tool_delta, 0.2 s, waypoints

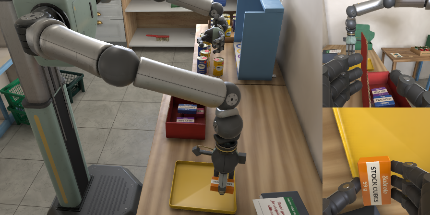R 151 762 649, 0 100 0, 24 0 97, 37, tips 0 -28 144, 23 26 146, 0 26 146, -23 26 146. L 175 577 1246, -35 -1 -94, -94 1 35, 39, tips 0 29 145, 23 -28 146, 0 -28 147, -23 -28 147. Base. Camera 1642, -3 58 81, 100 5 0

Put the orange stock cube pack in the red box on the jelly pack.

R526521477500500500485t500510497i500495499m500494499r500495499 L500500500500500500501t500500500i500500500m500500500r500500500 B500500500
